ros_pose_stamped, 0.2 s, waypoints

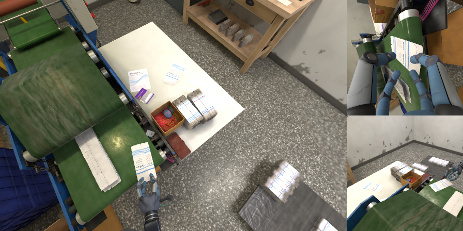R 138 121 866, 64 56 -53, -75 29 -60, 49, tips 0 -38 147, 26 0 147, 0 27 147, -27 0 147. Base. Camera 251 22 1636, 33 14 -93, 39 -92 0
pose: {position: {x: 0.1377, y: 0.1214, z: 0.8661}, orientation: {x: -0.597, y: 0.640, z: -0.017, w: 0.484}}
gripper: {position: 0.0492}
thumb: {thumb_x: 0.0000, thumb_y: -0.0383, thumb_z: 0.1470}
index: {index_x: 0.0260, index_y: 0.0001, index_z: 0.1467}
middle: {middle_x: 0.0002, middle_y: 0.0269, middle_z: 0.1471}
ring: {ring_x: -0.0275, ring_y: 0.0002, ring_z: 0.1468}
base: {forward: 0.0000, left: 0.0000, turn_left: 0.000}

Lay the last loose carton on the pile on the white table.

pose: {position: {x: 0.1132, y: 0.0994, z: 0.8540}, orientation: {x: -0.567, y: 0.609, z: -0.019, w: 0.554}}
gripper: {position: 0.0360}
thumb: {thumb_x: 0.0000, thumb_y: -0.0263, thumb_z: 0.1470}
index: {index_x: 0.0238, index_y: 0.0001, index_z: 0.1468}
middle: {middle_x: 0.0002, middle_y: 0.0235, middle_z: 0.1471}
ring: {ring_x: -0.0235, ring_y: 0.0002, ring_z: 0.1468}
